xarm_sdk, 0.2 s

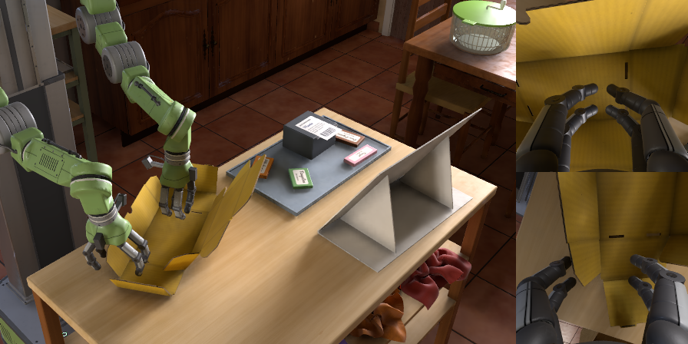R 560 -143 43, 0 16 -99, 86 50 8, 84, tips 18 -50 147, 18 49 147, -18 50 147, -18 -50 147. L 506 74 38, 2 -6 -100, -41 91 -6, 12, tips 18 14 146, 18 -14 146, -18 -14 146, -18 14 146. Base. Camera 1498 -717 1068, -55 60 -59, 73 69 3
right.set_servo_cartesian([560.1, -143.2, 43.4, 175.3, -8.1, 120.7])
right.set_gripper_position(563)
right.move_thumb(18.3, -50.3, 146.9)
right.move_index(18.4, 49.3, 147.1)
right.move_middle(-18.4, 49.8, 147.0)
right.move_ring(-18.4, -50.0, 147.1)
left.set_servo_cartesian([506.1, 74.2, 37.8, -176.4, -0.6, -155.5])
left.set_gripper_position(78)
left.move_thumb(18.0, 13.8, 146.4)
left.move_index(18.4, -13.8, 146.3)
left.move_middle(-18.4, -13.8, 146.1)
left.move_ring(-18.4, 13.7, 146.3)
base.move(0.0, 0.0, 0.0)

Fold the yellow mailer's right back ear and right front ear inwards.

right.set_servo_cartesian([568.7, -159.5, 43.5, 175.9, -8.0, 121.0])
right.set_gripper_position(565)
right.move_thumb(18.1, -50.5, 146.8)
right.move_index(18.4, 49.7, 147.1)
right.move_middle(-18.4, 50.2, 147.0)
right.move_ring(-18.4, -50.4, 147.1)
left.set_servo_cartesian([496.4, 83.9, 39.4, -179.8, 0.0, -149.7])
left.set_gripper_position(79)
left.move_thumb(18.6, 13.1, 145.9)
left.move_index(18.4, -13.4, 146.2)
left.move_middle(-18.4, -13.0, 146.0)
